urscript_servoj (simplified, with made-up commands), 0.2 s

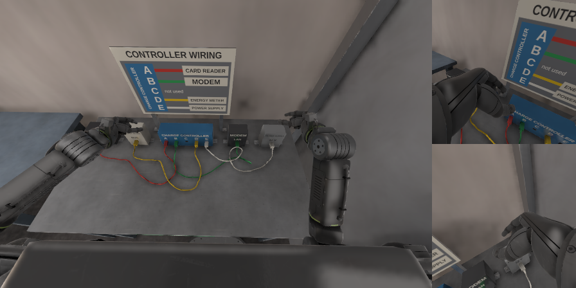R joints 2 12 9 131 19 -69 67, 520 -236 265, 59 61 -53, 72 -69 0, 18, tips 13 18 105, 12 61 105, 5 36 62, -9 34 55, -18 32 50. L joints -10 66 -3 129 24 -46 111, 496 295 241, 51 -59 -63, -75 -66 1, 18, tips 13 -18 105, 13 -61 105, 5 -36 62, -8 -34 55, -17 -33 50. Torso joints 825. Base. Camera 124 2 664, 57 1 -82, 2 -100 0
right: servoj([0.0407, 0.2167, 0.1595, 2.2789, 0.3355, -1.1995, 1.1767])
right: rq_move(199)
right: set_thumb([0.013, 0.018, 0.105])
right: set_index([0.012, 0.061, 0.105])
right: set_middle([0.005, 0.036, 0.062])
right: set_ring([-0.009, 0.034, 0.055])
right: set_little([-0.018, 0.032, 0.050])
left: servoj([-0.1750, 1.1453, -0.0514, 2.2471, 0.4272, -0.8076, 1.9310])
left: rq_move(197)
left: set_thumb([0.013, -0.018, 0.105])
left: set_index([0.013, -0.061, 0.105])
left: set_middle([0.005, -0.036, 0.062])
left: set_ring([-0.008, -0.034, 0.055])
left: set_little([-0.017, -0.033, 0.050])
set_torso([0.825])
set_base([0.000, 0.000, 0.0000])

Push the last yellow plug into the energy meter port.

right: servoj([0.0408, 0.2168, 0.1595, 2.2793, 0.3354, -1.2004, 1.1769])
right: set_ring([-0.009, 0.033, 0.055])
right: set_little([-0.017, 0.033, 0.049])
left: servoj([-0.1103, 1.2922, -0.0909, 2.2550, 0.6189, -0.7331, 1.8234])
left: rq_move(199)
set_base([0.000, 0.000, -0.0002])
